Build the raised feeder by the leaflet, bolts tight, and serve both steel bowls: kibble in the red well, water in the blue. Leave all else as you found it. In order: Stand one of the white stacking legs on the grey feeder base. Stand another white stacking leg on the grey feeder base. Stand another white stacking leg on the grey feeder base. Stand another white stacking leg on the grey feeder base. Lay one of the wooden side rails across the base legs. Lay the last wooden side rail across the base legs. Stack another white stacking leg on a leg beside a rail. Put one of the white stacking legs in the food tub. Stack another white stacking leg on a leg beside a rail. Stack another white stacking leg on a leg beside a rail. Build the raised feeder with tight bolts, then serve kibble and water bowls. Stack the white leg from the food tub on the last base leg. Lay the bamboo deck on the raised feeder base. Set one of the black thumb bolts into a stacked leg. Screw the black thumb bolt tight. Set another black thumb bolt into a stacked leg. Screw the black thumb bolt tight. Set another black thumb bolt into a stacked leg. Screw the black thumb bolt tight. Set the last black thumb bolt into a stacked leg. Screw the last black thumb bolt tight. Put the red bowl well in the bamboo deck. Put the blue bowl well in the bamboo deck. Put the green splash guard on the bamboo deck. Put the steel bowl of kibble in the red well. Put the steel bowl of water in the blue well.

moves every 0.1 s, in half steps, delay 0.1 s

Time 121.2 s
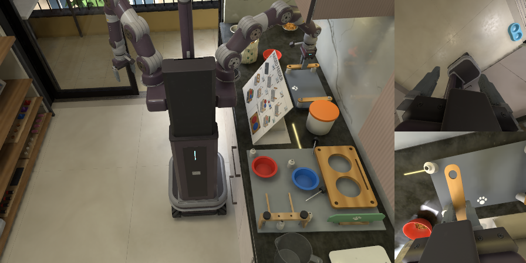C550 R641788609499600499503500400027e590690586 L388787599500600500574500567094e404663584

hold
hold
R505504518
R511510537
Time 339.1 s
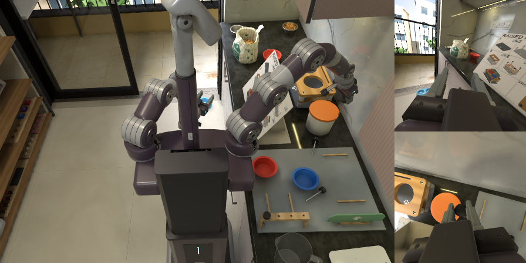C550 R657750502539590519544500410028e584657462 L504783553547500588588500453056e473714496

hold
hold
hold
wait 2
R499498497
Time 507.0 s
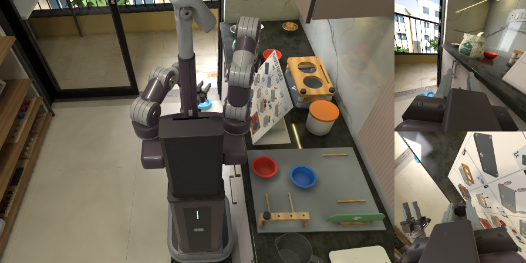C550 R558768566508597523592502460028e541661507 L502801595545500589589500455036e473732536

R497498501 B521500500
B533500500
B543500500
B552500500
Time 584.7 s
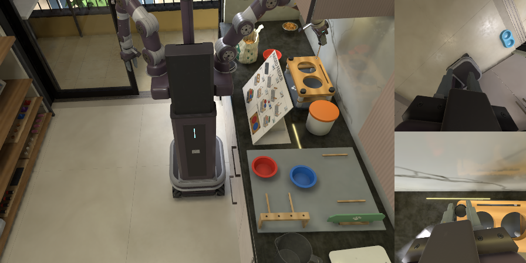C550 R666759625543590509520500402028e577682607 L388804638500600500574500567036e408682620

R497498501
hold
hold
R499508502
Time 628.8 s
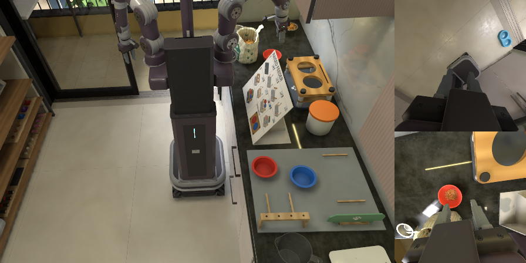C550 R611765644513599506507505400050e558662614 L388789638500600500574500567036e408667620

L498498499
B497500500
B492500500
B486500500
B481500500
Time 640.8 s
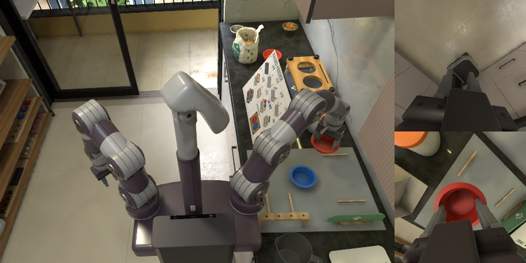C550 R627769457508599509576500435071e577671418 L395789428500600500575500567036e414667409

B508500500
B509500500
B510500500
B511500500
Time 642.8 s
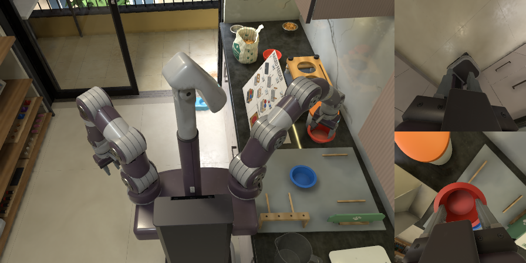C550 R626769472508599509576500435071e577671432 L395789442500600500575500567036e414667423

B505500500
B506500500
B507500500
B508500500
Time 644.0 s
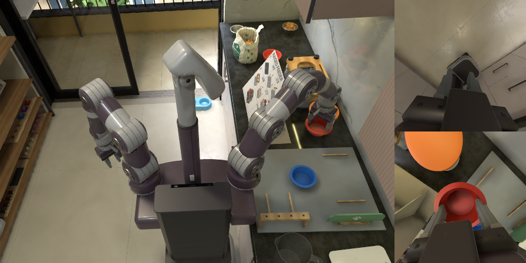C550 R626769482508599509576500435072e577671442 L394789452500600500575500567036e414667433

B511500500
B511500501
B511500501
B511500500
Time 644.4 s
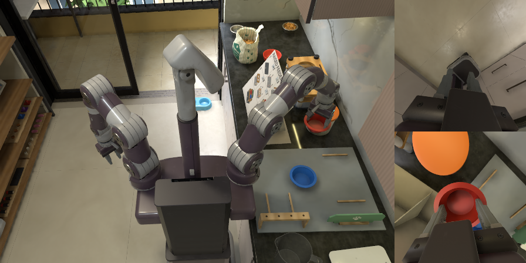C550 R626769487508599509576500435072e577671446 L394789457500600500575500567036e414667438

B511500500
B510500500
B509500500
B509500500
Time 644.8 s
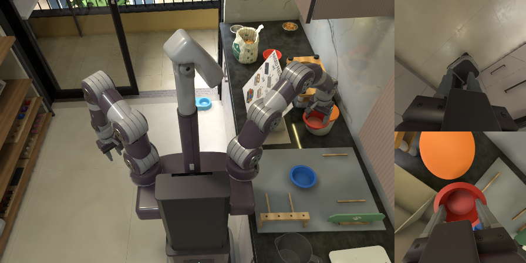C550 R626769491508599509576500435072e576671451 L394789461500600500575500567036e413667442

B509500500
B508500500
B507500500
B506500500
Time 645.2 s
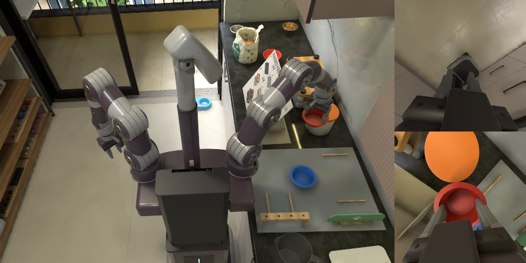C550 R625769495508599509576500435072e576671455 L394789465500600500575500567036e413667446

B506500500
B505500500
B504500500
hold
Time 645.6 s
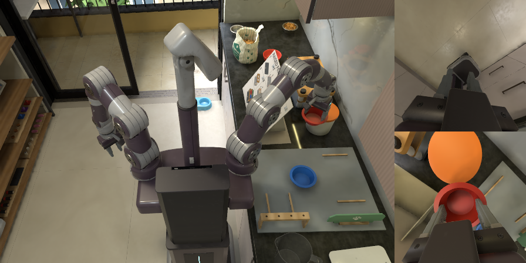C550 R625769497508599509576500435072e576671457 L394789467500600500575500567036e413667448

B502500500
hold
hold
B501500500
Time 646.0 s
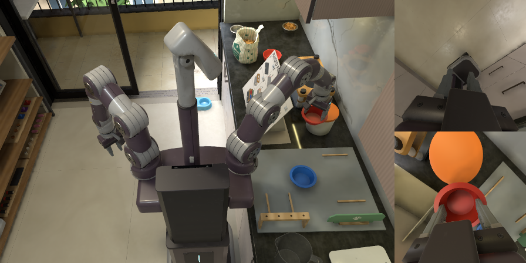C550 R625769498508599509576500435072e576671458 L394789468500600500575500567036e413667449

B503500500
B505500500
B507500500
B508500500
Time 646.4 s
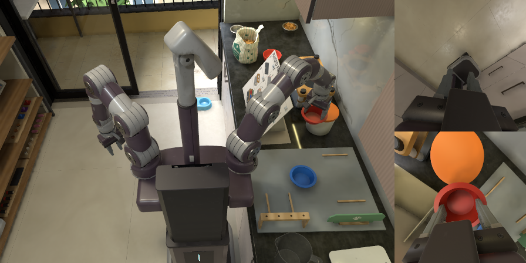C550 R625769499508599509576500435072e576671459 L394789469500600500575500567036e413667450

B509500500
B510500500
B510500500
B510500500
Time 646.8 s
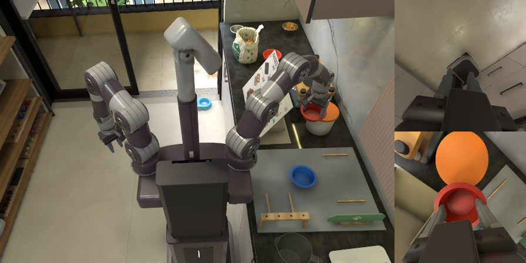C550 R625769503508599509576500435072e576671463 L394789473500600500575500567036e413667454

B510500500
B511500500
B510500500
B509500500
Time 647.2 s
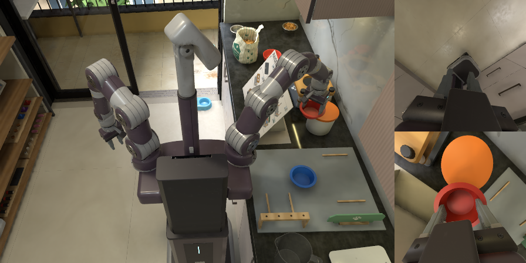C550 R625769507508599509576500435072e576671467 L393789477500600500575500567036e413667458

B508500500
B508500500
B506500500
B505500500
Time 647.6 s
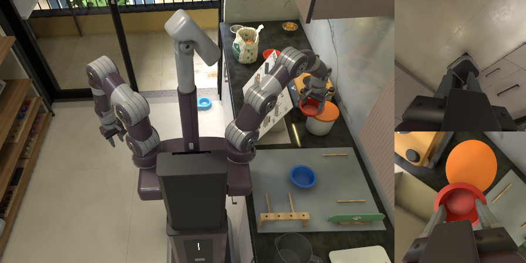C550 R625769511508599509576500435072e576671471 L393789481500600500575500567036e413667462

hold
hold
B501500500
hold
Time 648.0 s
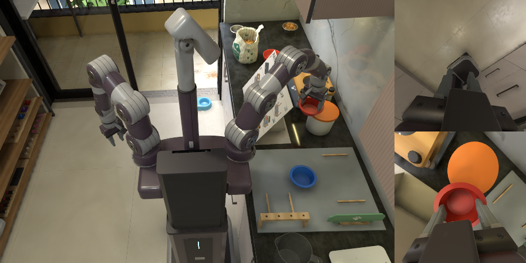C550 R625769512508599509576500435072e576671472 L393789482500600500575500567036e413667463

B502500500
B503500500
B504500500
B505500500
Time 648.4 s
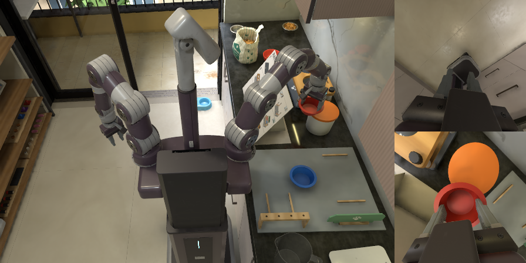C550 R625769513508599509576500435072e576671473 L393789483500600500575500567036e413667464

B506500500
B507500500
B508500500
B508500500
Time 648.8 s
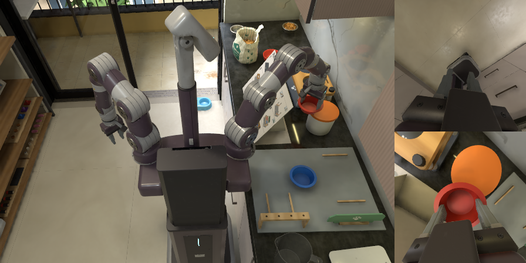C550 R625769515508599509576500435072e576671475 L393789485500600500575500567036e413667466

B508500500
B509500500
B510500500
B511500500
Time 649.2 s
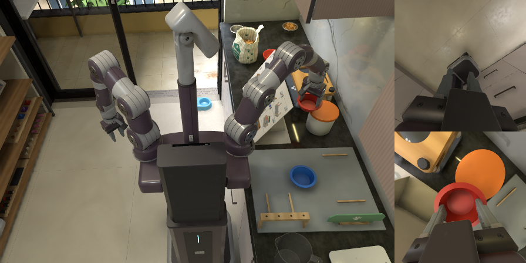C550 R625769519508599509576500435072e576671479 L393789489500600500575500567036e413667470

B511500500
B511500500
B511500500
B511500500
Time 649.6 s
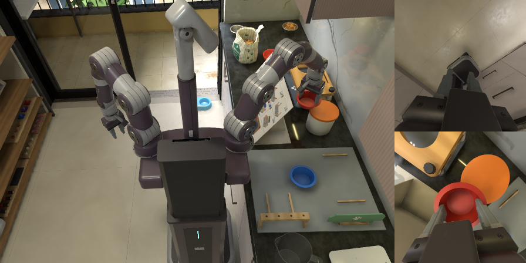C550 R625769524508599509576500435072e575671484 L393789494500600500575500567036e412667475

B511500500
B511500500
B511500500
B510500500
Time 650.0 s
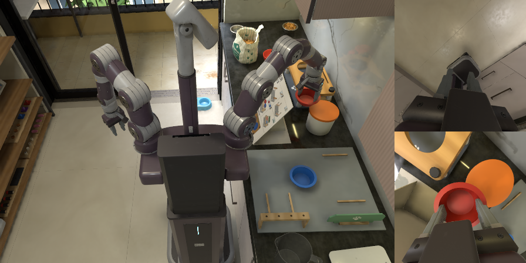C550 R624769528508599509576500435072e575671488 L393789498500600500575500567036e412667479

B510500500
B510500500
B509500500
B508500500
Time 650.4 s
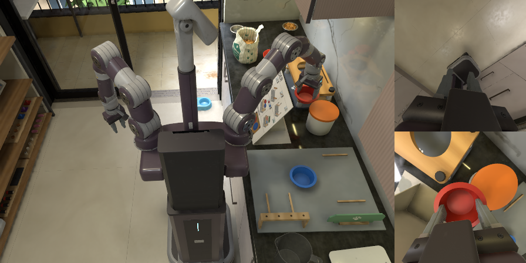C550 R624769533508599509576500435072e575671493 L393789503500600500575500567036e412667484

B508500500
B508500500
B507500501
B505500501
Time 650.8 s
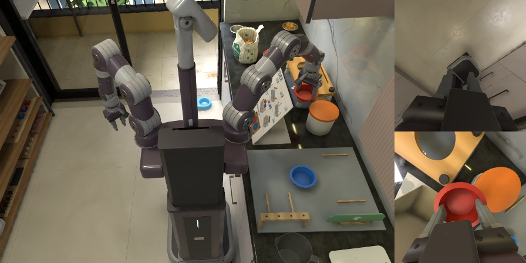C550 R624769536508599509576500435072e575671496 L393789506500600500575500567036e412667487

B504500500
B504500499
hold
B502500500
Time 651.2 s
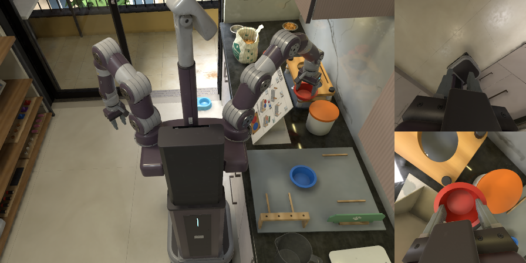C550 R624769538508599509576500435072e575671498 L393789508500600500575500567036e412667489

hold
hold
B501500500
B502500500
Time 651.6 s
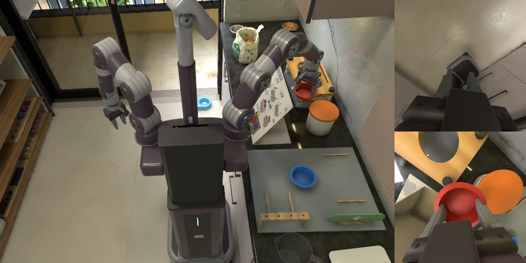C550 R624769538508599509576500435072e575671499 L392789508500600500575500567036e412667490

B503500500
B504500500
B505500500
B506500500
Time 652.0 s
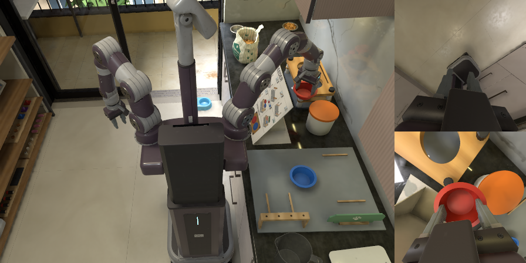C550 R624769540508599509576500435072e575671500 L392789510500600500575500567036e412667491

B507500500
B507500500
B508500500
B509500500
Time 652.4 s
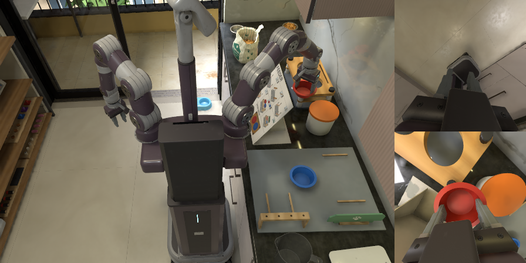C550 R624769543508599509576500435072e575671502 L392789513500600500575500567036e412667493

B510500500
B510500500
B510500500
B510500500
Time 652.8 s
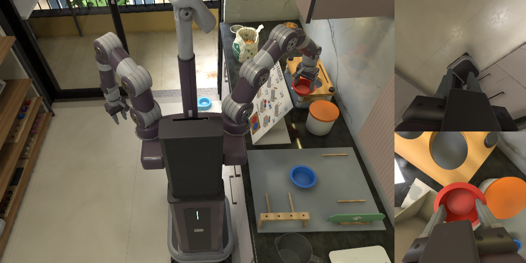C550 R624769547508599509576500435072e575671506 L392789517500600500575500567036e412667497

B511500500
B511500500
B511500501
B511500501
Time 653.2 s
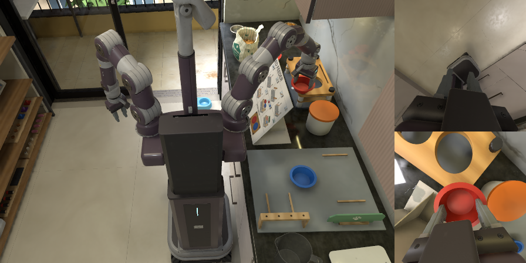C550 R624769551508599509576500435072e575671511 L392789521500600500575500567036e412667502

B511500500
B511500500
B511500500
B510500500
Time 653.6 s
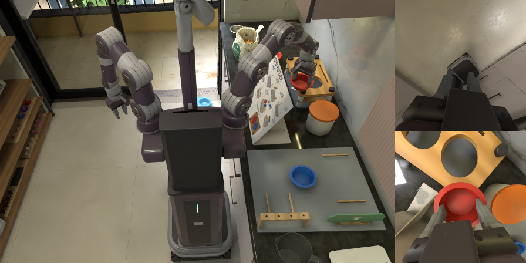C550 R623769556508599509576500435072e574671516 L392789526500600500574500567036e411667506

B510500500
B509500500
B509500500
B508500500
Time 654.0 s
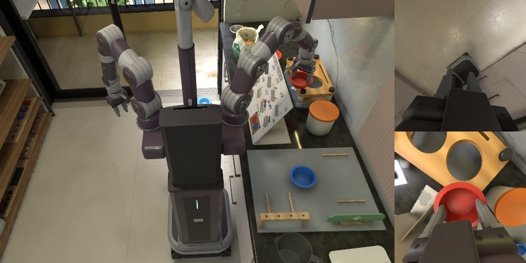C550 R623769560508599509576500435072e574671520 L392789530500600500574500567036e411667511

B507500500
B506500500
B506500500
B505500500
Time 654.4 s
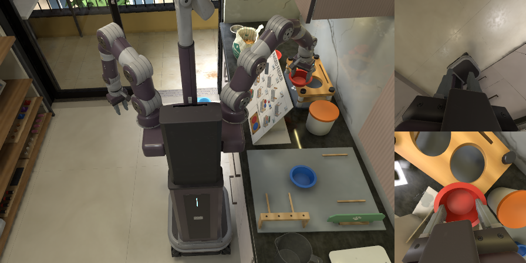C550 R623769563508599509576500435072e574671523 L392789533500600500574500567036e411667514

B504500500
hold
B502500500
hold
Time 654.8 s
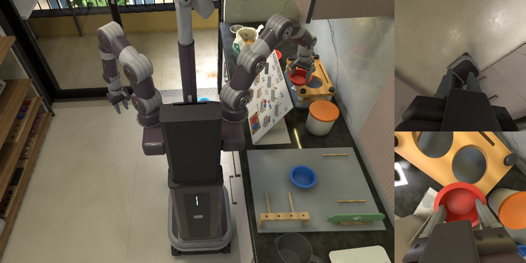C550 R623769565508599509576500435072e574671525 L392789534500600500574500567036e411667515

hold
B501500500
B503500500
B505500500
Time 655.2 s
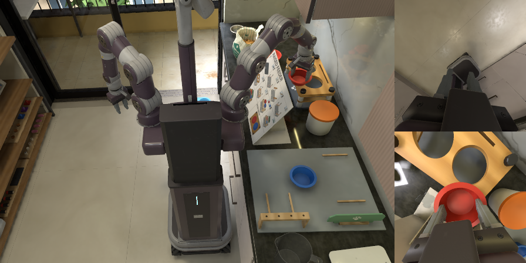C550 R623769565508599509576500435072e574671525 L392789535500600500574500567036e411667516

B507500500
B508500500
B509500500
B509500500
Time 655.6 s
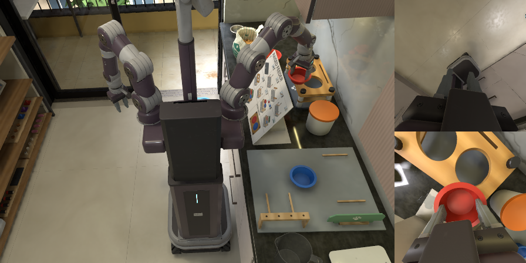C550 R623769568508599509576500435072e574671528 L391789538500600500574500567036e411667519

B510500500
B511500500
B511500500
B510500500
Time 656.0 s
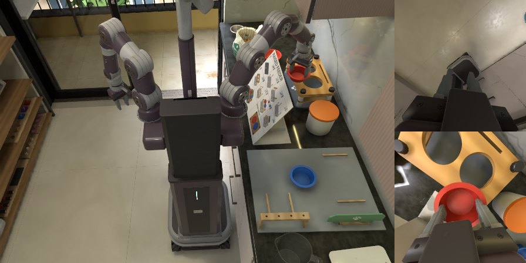C550 R623769572508599509576500435072e574671532 L391789542500600500574500567036e411667523

B510500500
B509500500
B508500500
B507500500
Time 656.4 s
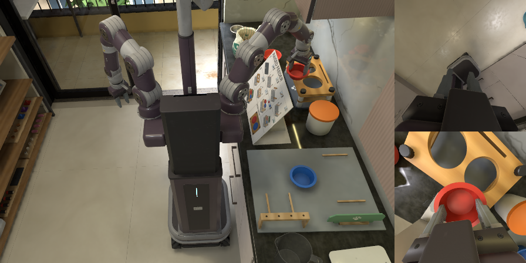C550 R623769576508599509576500435072e574671536 L391789546500600500574500567036e411667527

B506500500
B505500500
B503500500
hold
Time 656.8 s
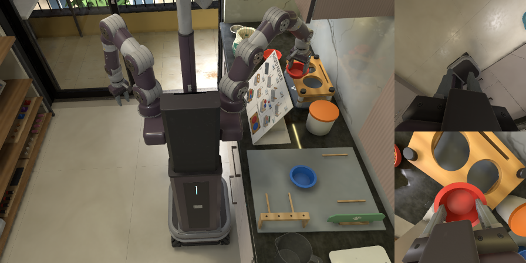C550 R623769579508599509576500435072e574671539 L391789549500600500574500567036e411667530

B501500500
B502500500
B504500500
B505500500
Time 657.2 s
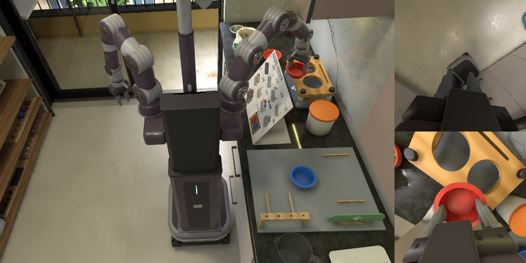C550 R623769579508599509576500435072e574671539 L391789549500600500574500567036e411667530

B507500500
B508500500
B509500500
B509500500
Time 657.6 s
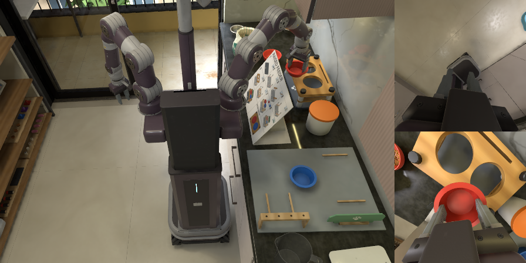C550 R623769582508599509576500435072e573671542 L391789552500600500574500567036e410667533

B510500500
B510500500
B511500500
B511500500
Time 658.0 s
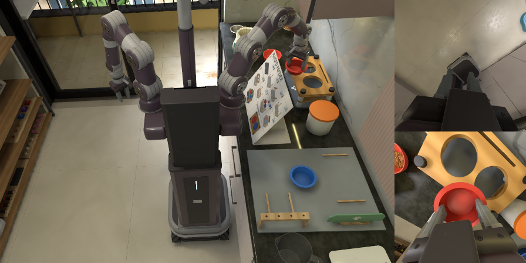C550 R622769587508599509576500435072e573671546 L391789556500600500574500567036e410667537

B510500500
B509500500
B508500500
B507500500
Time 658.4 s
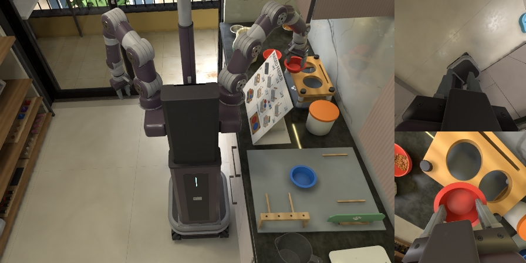C550 R622769591508599509576500435072e573671551 L391789561500600500574500567036e410667541

B505500500
B504500500
B503500500
B503500500
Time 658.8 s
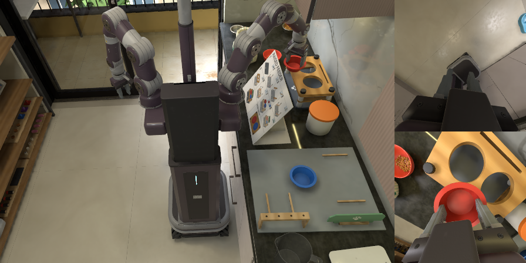C550 R622769593508599509576500435072e573671553 L391789563500600500574500567036e410667544

B510500500
B523500500
B531500500
B528500501
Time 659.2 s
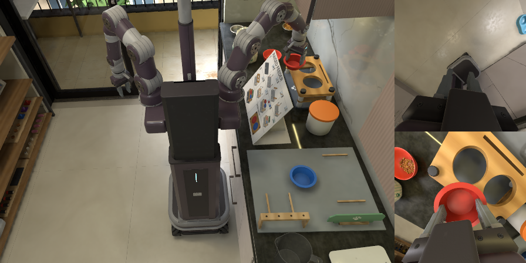C550 R622769598508599510576501435072e573671558 L391789567500600501574499567036e410667549

B516500501
hold
hold
hold
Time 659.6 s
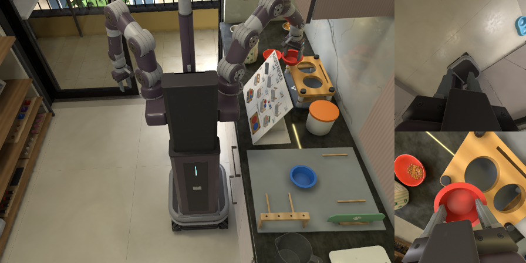C550 R622769606508599509576500435072e573671565 L390789575500600500574500567036e410667556

hold
hold
hold
hold
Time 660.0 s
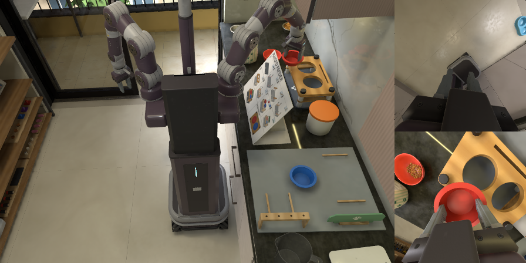C550 R622769606508599509576500435072e573671565 L390789575500600500574500567036e410667556

hold
hold
hold
hold
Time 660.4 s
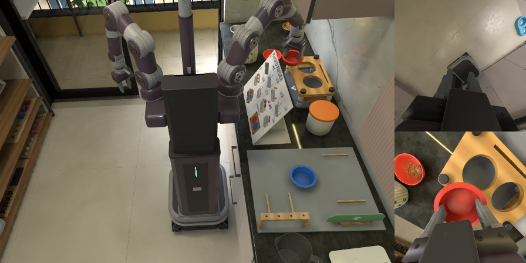C550 R622769605508599509576500435072e573671565 L390789574500600500574500567036e410667556

R511512501
R527526500
R551530496500498500500
R572526497500496500500
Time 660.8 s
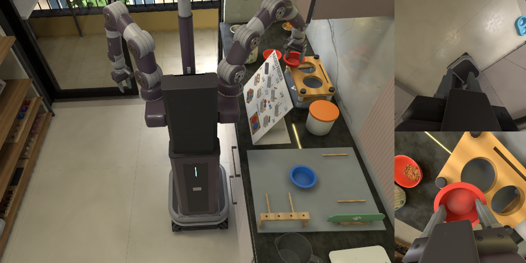C550 R625773605507599509576500435072e575674566 L390789574500600500574500567036e410667556

R583514498501496498500
R581504497501496498500
R563498497501496498500
R541496498
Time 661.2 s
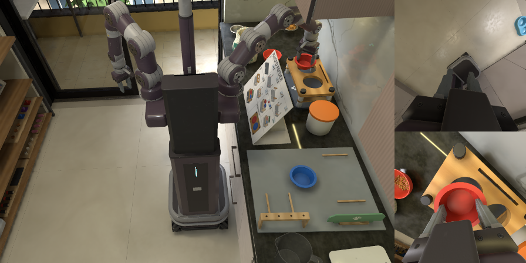C550 R642776605506599509578501437072e586684568 L390789575500600500574500567036e410667556

R519496498
hold
R498496499
hold
